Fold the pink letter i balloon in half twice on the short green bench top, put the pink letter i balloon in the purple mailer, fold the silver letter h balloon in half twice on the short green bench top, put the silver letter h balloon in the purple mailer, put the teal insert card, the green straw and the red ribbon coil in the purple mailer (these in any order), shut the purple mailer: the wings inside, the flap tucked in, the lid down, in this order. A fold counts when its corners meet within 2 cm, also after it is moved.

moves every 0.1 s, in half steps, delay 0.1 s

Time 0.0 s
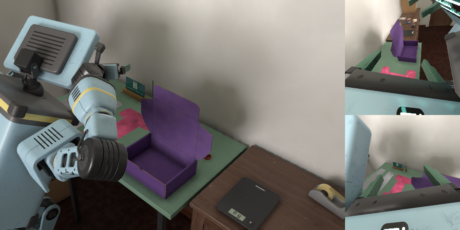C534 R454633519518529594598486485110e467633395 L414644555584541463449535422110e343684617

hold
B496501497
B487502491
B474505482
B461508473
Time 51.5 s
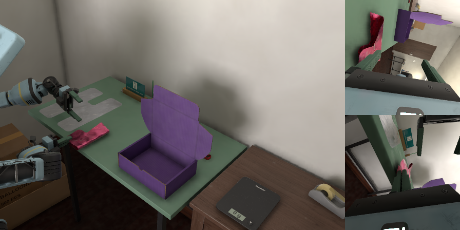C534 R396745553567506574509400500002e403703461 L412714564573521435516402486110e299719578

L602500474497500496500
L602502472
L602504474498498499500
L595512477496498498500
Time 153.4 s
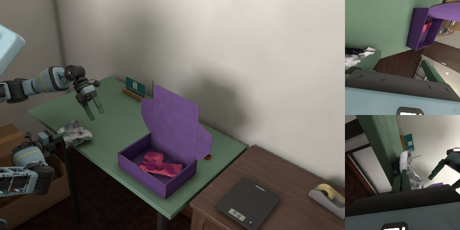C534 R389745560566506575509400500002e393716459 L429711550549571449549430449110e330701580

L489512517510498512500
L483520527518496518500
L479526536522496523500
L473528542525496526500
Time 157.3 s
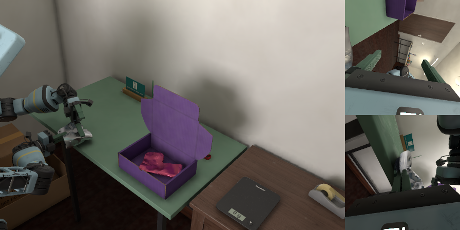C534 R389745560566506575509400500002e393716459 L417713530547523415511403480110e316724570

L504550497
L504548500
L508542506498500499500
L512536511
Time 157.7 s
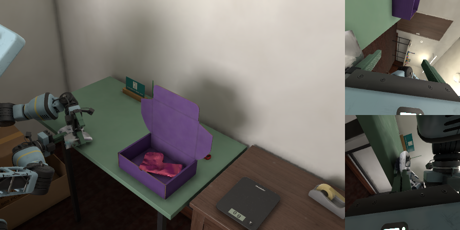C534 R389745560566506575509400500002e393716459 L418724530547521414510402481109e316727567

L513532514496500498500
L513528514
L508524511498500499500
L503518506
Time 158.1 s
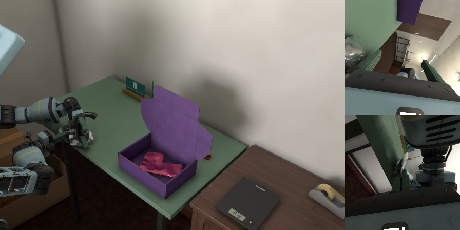C534 R389745560566506575509400500002e393716459 L420729532547519414509402483109e318727565

hold
hold
hold
hold
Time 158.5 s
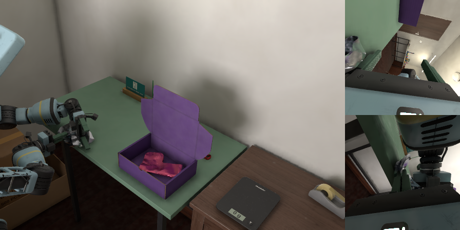C534 R389745560566506575509400500002e393716459 L420730532547520414509402483109e319727565

L499506502
hold
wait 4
L503502504498496499500
L507502508498494499500
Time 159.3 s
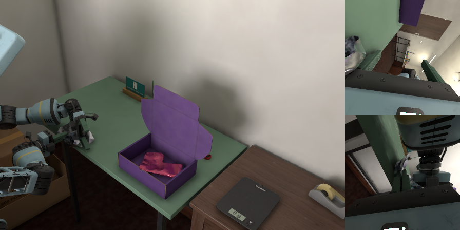C534 R389745560566506575509400500002e393716459 L421730533548519415509402483109e318728565

L514502516499488502500
L521502525500482500500
L524502528498480499500
L522500527498480499500
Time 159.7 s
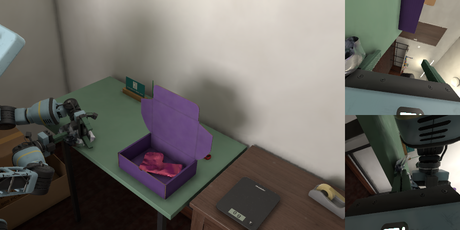C534 R389745560566506575509400500002e393716459 L425730537559519421512402485109e317728565

L518500523500484500500
L512500515501490498500
L509502509
L504502505500498500500
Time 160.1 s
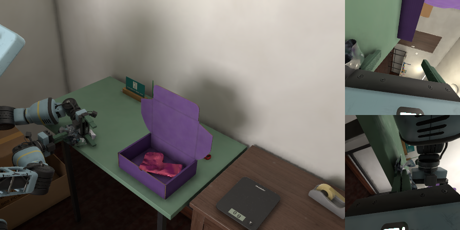C534 R389745560566506575509400500002e393716459 L427730540564519425512402486109e316728565

hold
hold
hold
L502490501505500503500
L501478503509498509500
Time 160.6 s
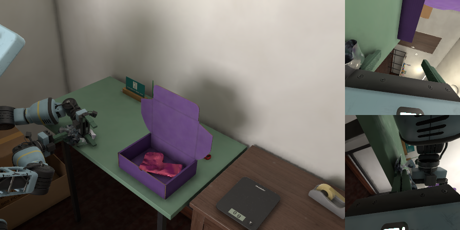C534 R389745560566506575509400500002e393716459 L427730540564520426513402485110e316728565

L498462504514496516500e502472530
L497454505520496522500
L492456511526496525500
L485464519525496526500
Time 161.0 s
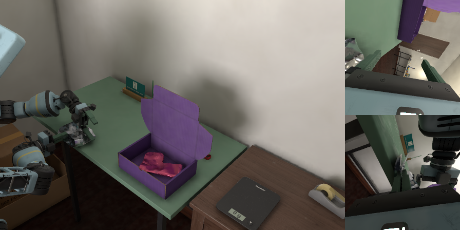C534 R389745560566506575509400500002e393716459 L427722541562538432527407473110e317719574

L474478532525496526500
L464488542525494526500
L457496548523494525500
L455498551523494525500
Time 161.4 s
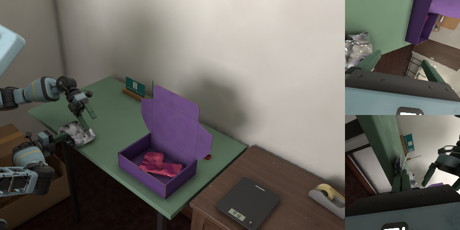C534 R389745560566506575509400500002e393716459 L419717550554564446547423457110e316708582

L454502553525496526500
L453500552525496526500
L453500552525494526500
L454500553525494526500
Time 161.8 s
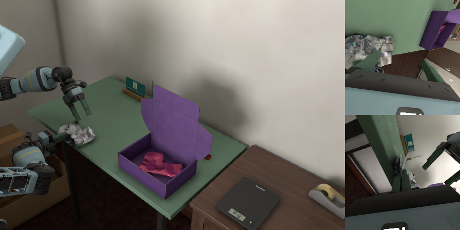C534 R389745560566506575509400500002e393716459 L410717560543580460561441448110e313700587

L454500553525496526500
L455498551523496525500
L464498540517496520500
L475500526511496513500
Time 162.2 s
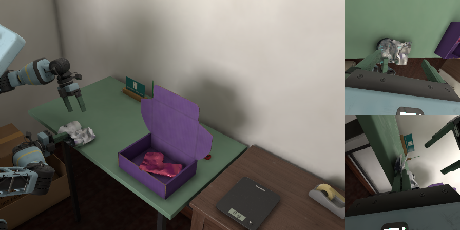C534 R389745560566506575509400500002e393716459 L400717571528593477572463442110e311693590

L488500514507498508500
hold
hold
hold
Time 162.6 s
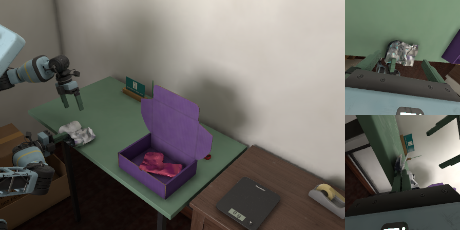C534 R389745560566506575509400500002e393716459 L397717574524595481575469441110e312692590

L505502494497502494500
L510504485490504488500
L512506477484504483500
L516508470481504476500
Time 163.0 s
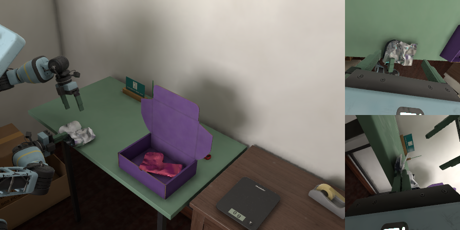C534 R389745560566506575509400500002e393716459 L399718571531591474571460442110e309695590

L516508465477506475500
L517506464475508474500
L518506465476506472500
L518508466476506472500
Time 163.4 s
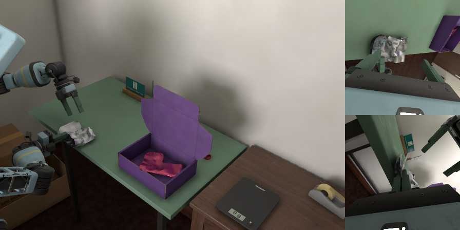C534 R389745560566506575509400500002e393716459 L402719564544580459559440447110e303701588

L514514469479506475500
L514524473483504480500
L512538481490502488500
L509550487
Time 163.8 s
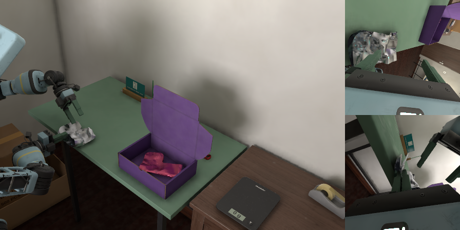C534 R389745560566506575509400500002e393716459 L406724557555564446546423455110e300708585

L513550489
L516542486
L524524481
L531510475
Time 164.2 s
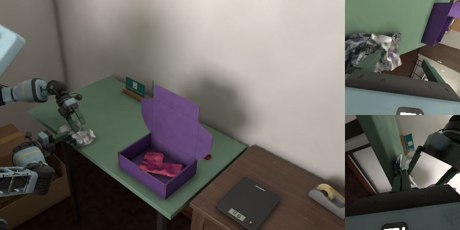C534 R389745560567506574509400500002e393716459 L409732553555564446546423455110e302712582

L536504469
L540502467
L540502467
L539500468
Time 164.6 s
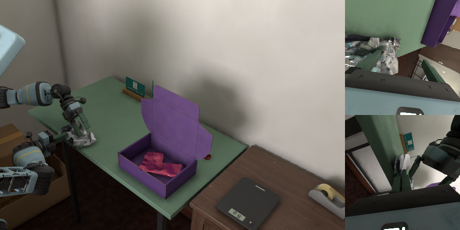C534 R390745560567506574509400500002e393716459 L416733547554565447546424455110e310714580

L536500469
L536502469498500499500
L534504470
L533502472
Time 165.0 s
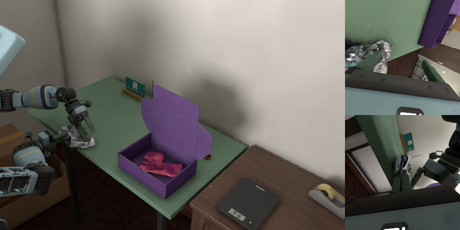C534 R390745560567506574509400500002e393716459 L423733541554565447546424455110e318715577

L527506478
L523506482
L515508488
L509508491
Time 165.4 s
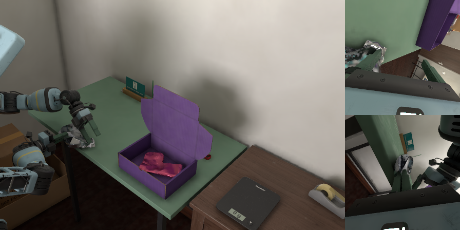C534 R390745560568506574509400500002e393716459 L427733538554566447547425454110e322715575

hold
L506506497
hold
hold
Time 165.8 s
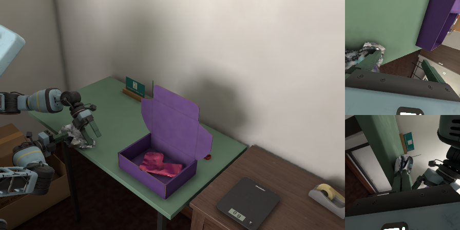C534 R390745560567506574509400500002e393716459 L427734537554565447547424454110e322715575

hold
hold
hold
L502502505499498497500
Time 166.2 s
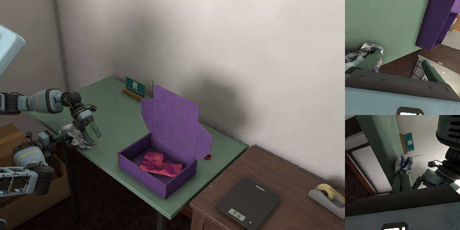C534 R390745560567506574509400500002e393716459 L428734537555565447546424455110e322716575

L503502511498494499500
L506502519498490499500
L508502524499486497500
L508502527501484498500
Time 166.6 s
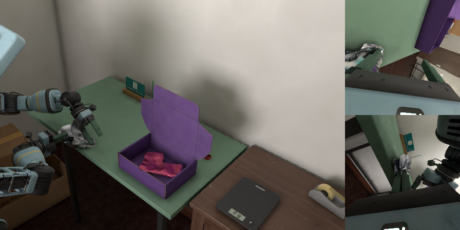C534 R389745560567506574509400500002e393716459 L429734541559564451549423459109e321716575

L509502530500482500500
L511502531500482500500
L508502527500484500500
L507502522501488498500
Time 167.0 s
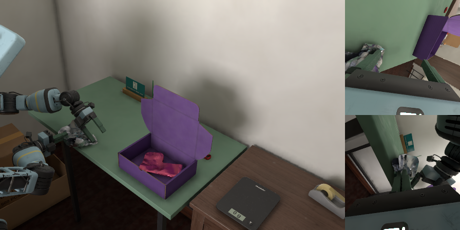C534 R389745560566506575509400500002e393716459 L431734547565564459555424466110e319716576

L506502514501492498500
L504502509
hold
hold
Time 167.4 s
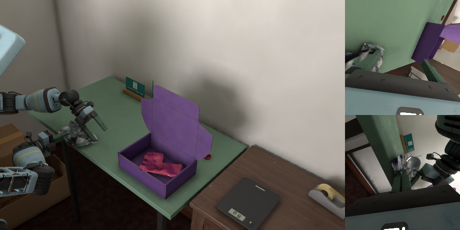C534 R389745560566506575509400500002e393716459 L431734548566564461555424467110e319716576

hold
hold
hold
hold
L502490501497504496500
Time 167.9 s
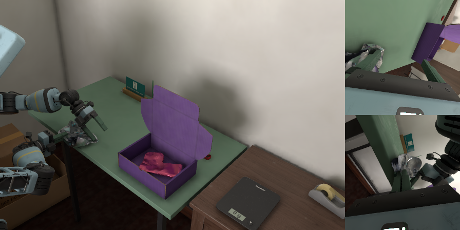C534 R389745560566506575509400500002e393716459 L431734548566564460555423467110e319716576

L501476498493510492500
L498458495489518487500
L492448489486524484500
L481452476484526483500
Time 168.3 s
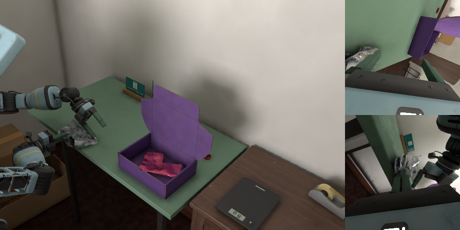C534 R389745560566506574509400500002e393716459 L430725546565554446542416467110e319715576

L471462465482526482500
L465468455483528480500
L461476450482528482500
L464488452482526482500
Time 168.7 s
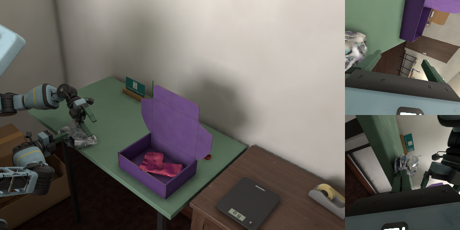C534 R389745560567506574509400500002e393716459 L422718536558537427524407472110e315719575

L469500459483522485500
L480522474484518487500
L492540489487512491500
L502544501489506494500
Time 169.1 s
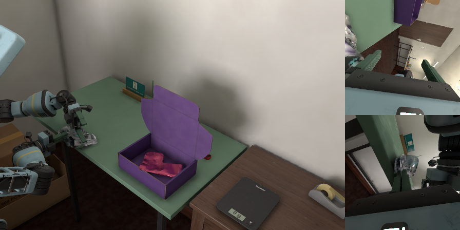C534 R389745560567506574509400500002e393716459 L418723531552524418513403479110e313725570

L508538506491502495500
L510532507
L508528506498500499500
L504524505498500499500
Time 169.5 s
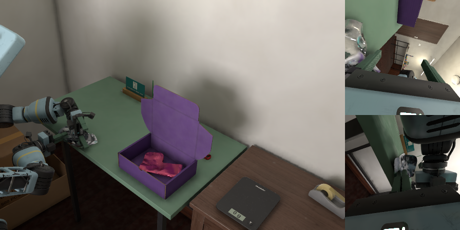C534 R389745560567506574509400500002e393716459 L420729532552519416510402484108e315727566

L503522504
hold
hold
L502510501
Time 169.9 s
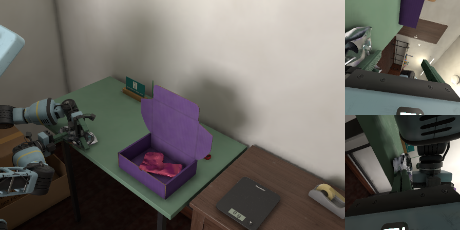C534 R389745560566506575509400500002e393716459 L420730533552519417510402484109e315728566

hold
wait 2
R500504500
R500500500499500502507
R500496500
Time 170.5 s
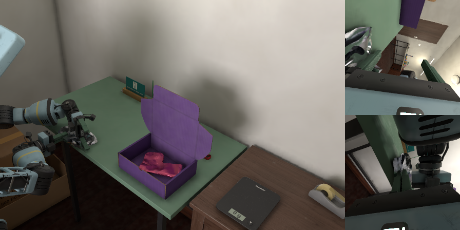C534 R389745560566506575509400500007e393716459 L420731533552519416510402484109e315728566

R500496500499500502509
R502492501
R500498500
R493498492
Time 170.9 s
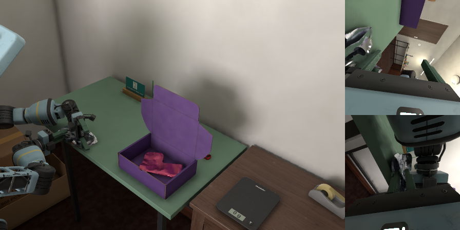C534 R389744560566507575510400500016e394715459 L420731533552519416510402484109e315728566

R484498483
R475500471
R466500462
R462502456
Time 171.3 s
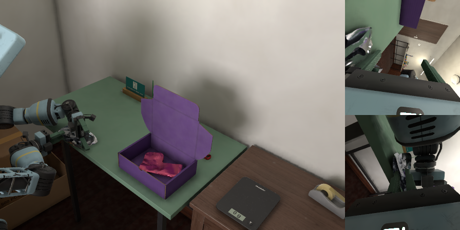C534 R385743555566507575510400500016e395717456 L420731533552519416510402484109e315728566

R463502458 L500502500502500501500
R470500466 L502494501506498505500
R482500479504500505507 L503482504511496510500
R491500491528502533500 L503464508517494515500
